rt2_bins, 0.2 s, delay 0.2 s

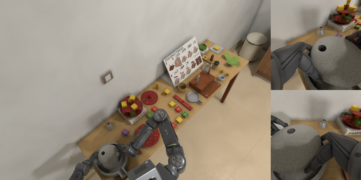R 441 -9 893, 8 55 -83, 90 -40 -18, 81, tips 11 -15 101, 11 92 102, 3 90 105, -8 34 55, -18 33 50. L 487 102 897, -32 -48 -82, -94 28 21, 81, tips 0 10 101, 17 -95 102, 5 -91 105, -9 -34 55, -19 -33 49. Base. Camera -59 49 2257, 49 -31 -81, -65 -75 -11

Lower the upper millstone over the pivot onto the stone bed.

0 134 127 128 128 128 157 0 128 130 129 129 127 128 128 128 128 128 128 128 128 128 128 122 128 128 129 128 157 11 132 129 128 129 130 128 128 128 128 128 128 128 128 128 128 128 128 128
